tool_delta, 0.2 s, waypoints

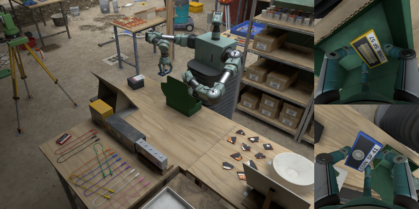R 28 1041 1837, 0 100 0, 70 0 -71, 56, tips 0 -48 147, 24 18 144, -24 17 144. L 189 1190 1608, 0 100 0, 70 0 -71, 58, tips 0 45 147, 25 -21 145, -25 -21 145. Base. Camera 2030, -2 60 80, 100 4 0

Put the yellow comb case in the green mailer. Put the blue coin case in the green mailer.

R500499500500500500485t500523496i494485495m505486496 L500500530500500500485t500478495i491513496m510512496
